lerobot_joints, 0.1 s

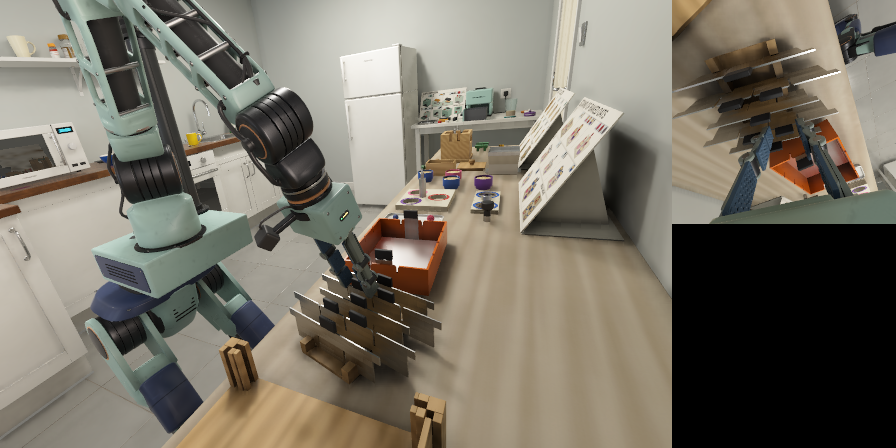R joints 32 25 27 116 16 40 -96, 474 33 79, 8 36 -93, -97 23 0, 43. Torso joints 267. Base. Camera 716 -364 366, -52 77 -37, 85 51 -13
{"j1.pos": 32.1, "j2.pos": 24.9, "j3.pos": 27.5, "j4.pos": 116.2, "j5.pos": 15.8, "j6.pos": 40.2, "j7.pos": -95.8, "grip.pos": 31, "t1.pos": 267.2, "forward.pos": 0.0, "left.pos": 0.0, "turn_left.pos": 0.0}

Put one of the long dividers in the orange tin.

{"j1.pos": 32.1, "j2.pos": 24.8, "j3.pos": 27.5, "j4.pos": 116.2, "j5.pos": 15.8, "j6.pos": 40.3, "j7.pos": -95.8, "grip.pos": 13, "t1.pos": 267.2, "forward.pos": 0.2, "left.pos": -0.1, "turn_left.pos": 0.0}
